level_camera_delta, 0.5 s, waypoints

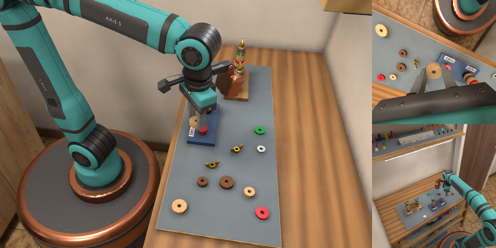R 29 580 595, 0 100 -1, -47 1 88, 36. Camera 712, 0 71 71, 100 0 0

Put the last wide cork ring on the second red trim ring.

R522485555501500500490
